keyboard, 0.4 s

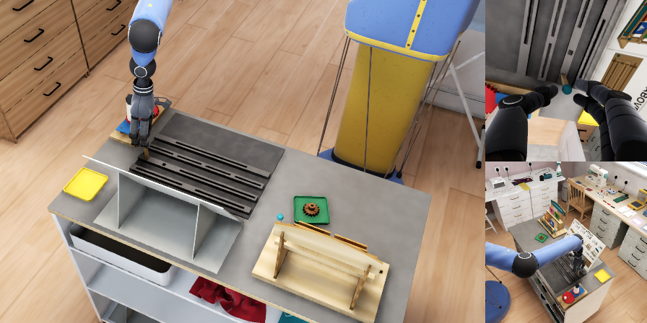R -285 1127 1107, -9 99 -13, -15 -14 -98, 28, tips 0 -26 177, 15 24 178, -15 25 178. Base. Camera 2095, 2 74 67, 100 -3 0

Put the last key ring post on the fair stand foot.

> f6
